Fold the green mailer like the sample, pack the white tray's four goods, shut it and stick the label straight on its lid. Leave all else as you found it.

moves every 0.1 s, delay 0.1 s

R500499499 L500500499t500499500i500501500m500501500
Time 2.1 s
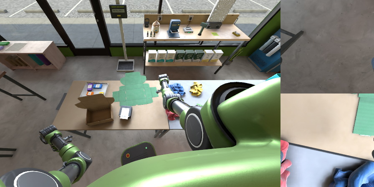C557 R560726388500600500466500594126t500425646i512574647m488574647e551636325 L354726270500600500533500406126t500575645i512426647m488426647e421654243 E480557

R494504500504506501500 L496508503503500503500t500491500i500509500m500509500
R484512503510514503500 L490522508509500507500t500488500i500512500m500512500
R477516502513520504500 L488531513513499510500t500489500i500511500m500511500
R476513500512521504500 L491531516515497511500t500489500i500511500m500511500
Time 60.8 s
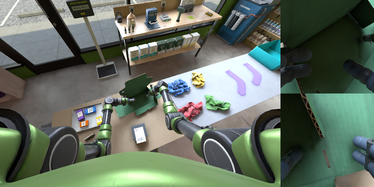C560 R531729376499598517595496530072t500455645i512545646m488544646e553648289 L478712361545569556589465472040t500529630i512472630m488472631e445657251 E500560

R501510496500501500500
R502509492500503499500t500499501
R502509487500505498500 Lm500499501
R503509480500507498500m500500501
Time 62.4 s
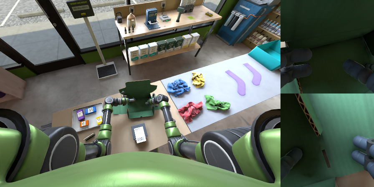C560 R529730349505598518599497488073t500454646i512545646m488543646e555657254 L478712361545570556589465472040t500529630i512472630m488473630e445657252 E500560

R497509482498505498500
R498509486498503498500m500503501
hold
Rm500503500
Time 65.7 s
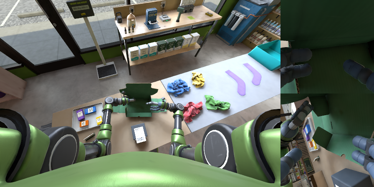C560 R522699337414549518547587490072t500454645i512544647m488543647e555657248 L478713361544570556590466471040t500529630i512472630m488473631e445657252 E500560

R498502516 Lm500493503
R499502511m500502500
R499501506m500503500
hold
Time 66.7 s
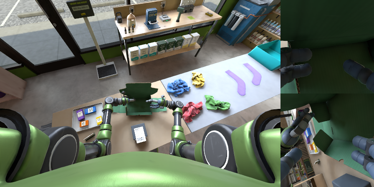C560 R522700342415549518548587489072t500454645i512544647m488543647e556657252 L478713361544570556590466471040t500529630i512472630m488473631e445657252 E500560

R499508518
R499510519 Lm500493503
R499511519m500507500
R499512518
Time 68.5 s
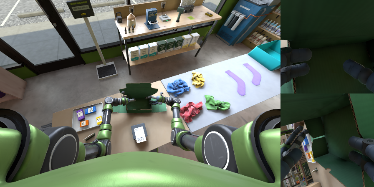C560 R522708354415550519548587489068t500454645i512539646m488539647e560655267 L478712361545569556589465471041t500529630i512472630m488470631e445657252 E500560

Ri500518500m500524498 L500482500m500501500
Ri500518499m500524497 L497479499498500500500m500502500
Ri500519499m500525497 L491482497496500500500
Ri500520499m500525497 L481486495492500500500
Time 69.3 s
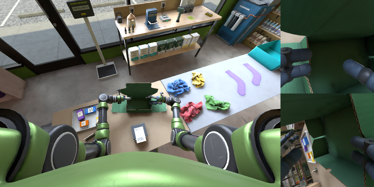C560 R522707354416550520549587489071t500454645i512541647m488542647e560655267 L465703358545578543589460479040t500529630i512472630m488472631e444657255 E500560

Ri500522498 L430485492472499501500
L449489494479499501500
R499510498i500522498
hold
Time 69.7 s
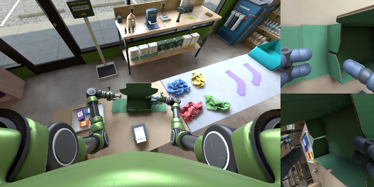C560 R522707354416550520549587489071t500454645i512542647m488543647e560655267 L447699355545586523590457490040t500529630i512472630m488472631e440656265 E500560

Ri500522498m500525496
Ri500523497
hold
Rm500526495
Ri500524497
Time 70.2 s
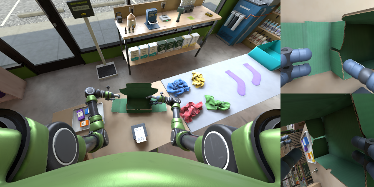C560 R522707354416550520549587489072t500454645i512543647m488544647e560655267 L447699355544587522590457491040t500529630i512472630m488472631e439656265 E500560

L501501503
L502501504
hold
hold
Rm500524496
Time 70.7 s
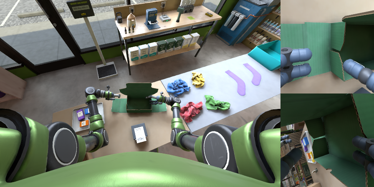C560 R522707354416550520549587489073t500454645i512543646m488545646e560655267 L447699356544587522590457491040t500529630i512472630m488472631e439655266 E500560

Ri500524497
hold
Lt500501501i500499501
Lt500509509i500491509m500492508
Rm500524497 Lt500525516i500475516m500475515
Ri500525498 Lt500536515i500462515m500462515
Lt500535508i500467509m500467509
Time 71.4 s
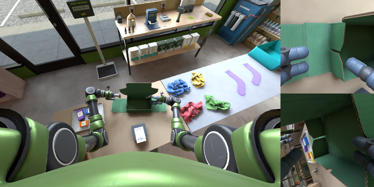C560 R522707354416550520549587489073t500454645i512543646m488545647e560655267 L447699356544587522590457491059t500539638i512463639m488463639e439655266 E500560

Rm500523497 Li500481502m500481502
Lt500512499i500489499m500489499
Ri500524497
Rm500522497
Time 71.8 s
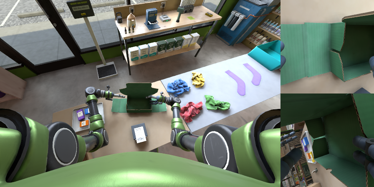C560 R522707354416550520549587489073t500454645i512544647m488546647e560655267 L447699356544587522590457491126t500574646i512428647m488428647e439655266 E500560

L499502501t500493500i500507500m500507500
Ri500524496m500521497 L496506501498500500500t500488500i500512500m500512500
L492510501496499500500m500512500
L489513502495498500500t500490499i500510499m500510499
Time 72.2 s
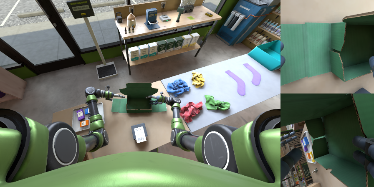C560 R522707354416550520549587489073t500454645i512544647m488545647e560655267 L446700356544587521590457491115t500567646i512435647m488435647e438655267 E500560

Rm500521497 L488514502495497500500t500489499i500510499m500511499
L488514502496496501500t500489500i500511500m500511500
Rm500520497 L488514502496495501500t500488500i500512500m500512500
L488514503496495502500t500488500i500512500m500513500
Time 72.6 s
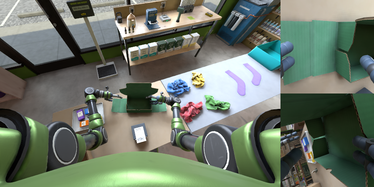C560 R522707354416550520549587489073t500454645i512544647m488545647e560655267 L442704356543588518590456496090t500554645i512447647m488448646e437655269 E500560

Ri500525496 L489514503496495501500t500488500i500512500m500512500
L489514505497496501500t500488500i500512500m500512500
Rm500520497 L490515505497496501500t500496500i500502500m500501500
L490515506497496501500t500491499i500507499m500507499
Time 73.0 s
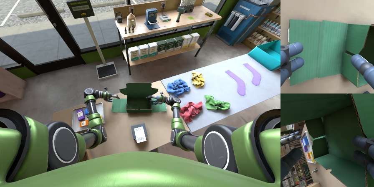C560 R522707354416550520549587489073t500454645i512544647m488545647e560655267 L438709357542589517590457502062t500540646i512461647m488462647e435654271 E500560

Rm500519497 L490515506496497500500t500495500i500505500m500505500
L490515505496498499500t500495500m500505500
L490516503496500498500t500495500i500503500m500503500
L490515501496501497500t500486497i500510498m500510498
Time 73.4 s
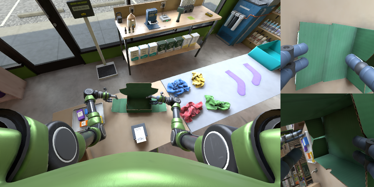C560 R522707354416550520549587489073t500454645i512543647m488544647e560655267 L435714359542590515590457507052t500535645i512466647m488466646e433653275 E500560

Rm500519498 L491515498496502496500t500500501i500501500m500501500
Ri500526496 L492513495496504496500t500504501
L493512491496505495500
L493510489496506495500
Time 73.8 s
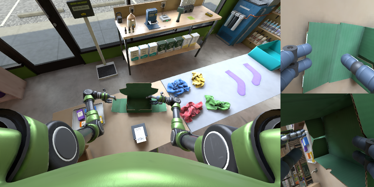C560 R522707354416550520549587489073t500454645i512543647m488544647e560655267 L432718358546588510588454506047t500532646i512468646m488469646e429651280 E500560

L494509486496506495500
Ri500527496 L495507485496507495500
L496506486497506495500
L498504491
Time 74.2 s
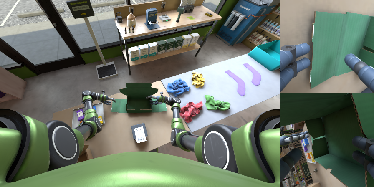C560 R522707354416550520549586489073t500454645i512543647m488544647e560655267 L430721353551586503586449502050t500534646i512467646m488468646e426649283 E500560

hold
L501501498
hold
Rm500518498
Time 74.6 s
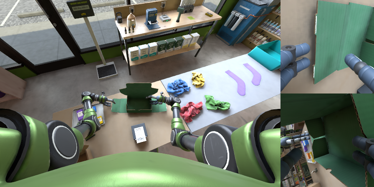C560 R522707354416550520549587489073t500454645i512544647m488544647e560655267 L429722351553585501585447501050t500534646i512467646m488468646e425649283 E500560

hold
Ri500528496
L502502501
L503507500
L505511500500501501500
L507512499
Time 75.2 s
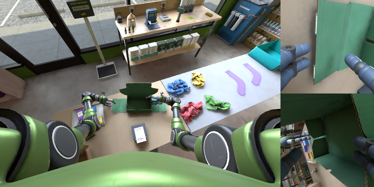C560 R522707354416550520549586489073t500454645i512544647m488545647e560655267 L430723351553585501585447501050t500534646i512467646m488468646e425649284 E500560

L510510500
L514507500
L516500501
L516489501
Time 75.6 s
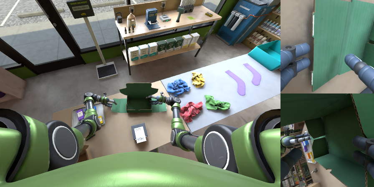C560 R522707354416550520549586489073t500454645i512544647m488545647e560655267 L433726351553585500585447500050t500534646i512467646m488468646e427649284 E500560

Ri500529496 L516477500
Rm500517499 L519468500
L523462500
R498511498 L528461500502500500500
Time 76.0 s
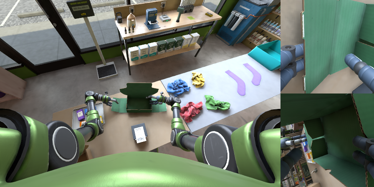C560 R522707354416550520549586489073t500454645i512544647m488545647e560655267 L439717351552585500585448500051t500534646i512467647m488467646e431652278 E500560

L531462499504500500500
L534464498507500499500
Rm500516498 L537467498509500499500
L540471498510500498500i500502500m500501501
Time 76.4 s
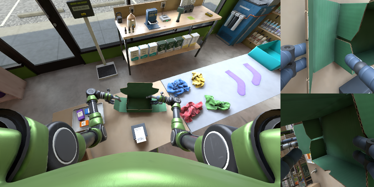C560 R522707354416551520549586489073t500454645i512544647m488545647e560655267 L449705350552585506585448497052t500534646i512465647m488466646e437655269 E500560

L543476498510500498500
Rm500515498 L546480498509500498500i500503500
Ri500528496 L547485499509500498500m500502500
L549490499507500498500
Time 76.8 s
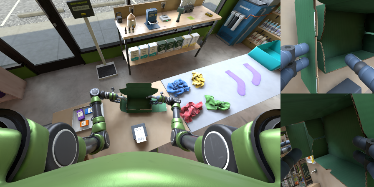C560 R522707354416550520549586489073t500454645i512544647m488545647e560655267 L462698350553583514585448491051t500534646i512467647m488466647e442656261 E500560

L549496500506500499500
L549504500i500501500
Rm500514497 L545510501502500500500i500499500
L536516501501500501500
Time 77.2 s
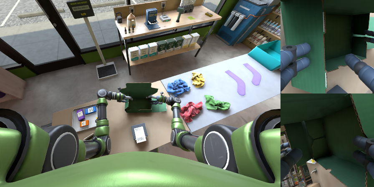C560 R522707354416550520549586490073t500454645i512544647m488545647e560655267 L477698350553583519585448489050t500534646i512468647m488466647e444657257 E500560

L526520501500499503500
L519523501500499505500
L514525501500498507500m500503500
Rm500513499 L511526501500498508500
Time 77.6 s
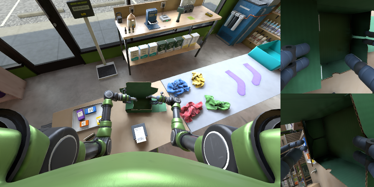C560 R522707354416550520549586490073t500454645i512544647m488545646e560655267 L484704350549585519587452489050t500534646i512467647m488467647e445657256 E500560

Ri500528496 L508527501500497510500m500502500
L505528502500497512500
L502521502500498510500m500499500
L498504501500500501500m500497500
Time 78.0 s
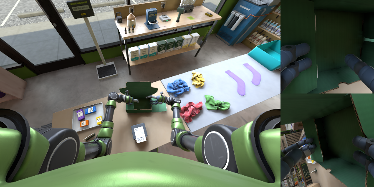C560 R522707355416550520549586490073t500454645i512544647m488545646e559655267 L486712350538590520593463492048t500534646i512467647m488471646e445657255 E500560

Rm500512500 L493487500500502491500m500496500
L485476500500503485500m500495501
L478473501500503483500m500495501
L471473501500503483500m500494501
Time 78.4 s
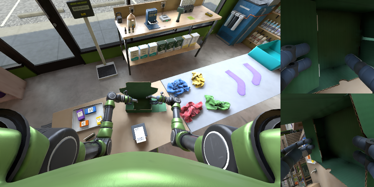C560 R522707354416550520549586490073t500454645i512544647m488545647e559655267 L484708349546586520589455490049t500534646i512467647m488470646e445657255 E500560

Rm500511499 L465475501499503483500
L457480502498502484500
L451485502496500486500
L445491503494498489500
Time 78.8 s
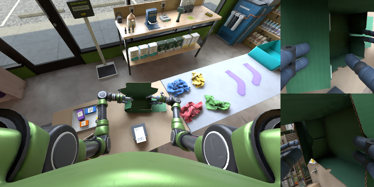C560 R522707354416550520549586490073t500454645i512544647m488545647e559655267 L471699350563576517577438489052t500534646i512467647m488465647e443656260 E500560

L442495503493496492500
Ri500528495m500511499 L440500503492496495500m500501500
L442503503493495497500m500502500
L448505503494496499500
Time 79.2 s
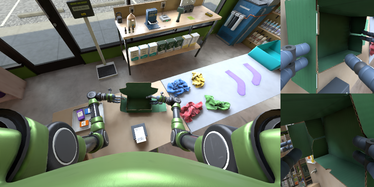C560 R522707354416550520549586489073t500454645i512544647m488544647e560655267 L452698350568571514573431497052t500534646i512467647m488465647e437655266 E500560

L459505502496497500500m500502500
L475503501497498500500
L488502501
hold
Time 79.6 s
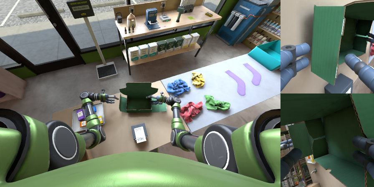C560 R522707354416550520549586489073t500454645i512544646m488544647e560655267 L442700350569571514572431502051t500534646i512467647m488466647e434654270 E500560

Ri500529496
hold
Lt500497500i500503500m500503500
Rm500511498 L495506500500499499500t500489500i500510500m500511500
L489513500501497498500t500494499i500504499m500505499
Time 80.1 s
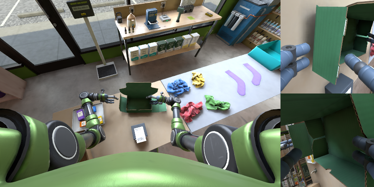C560 R522707354416550520549586489072t500454645i512544647m488544647e560655267 L441700351569572514572431502045t500532646i512470647m488469647e433654270 E500560

L488522499501496496500t500498500i500501500m500502500
L491529499501496496500t500498500i500502500m500502500
Rm500512499 L498534499501496497500t500488497i500509498m500509498
Ri500530496 L504536500501497498500t500498500i500501500m500502500
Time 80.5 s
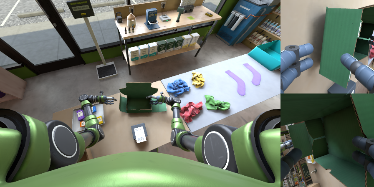C560 R522707354416550520549586489072t500454645i512544647m488544646e560655267 L438708350571568517569427504034t500525645i512474646m488474647e431653272 E500560

L510533500t500496499i500502500m500503499
L515528501500498499500t500490497i500508498m500508498
L520517501500499499500t500500501i500500501m500500501
Rm500512500 L524506501501499499500t500503501i500500501m500499501
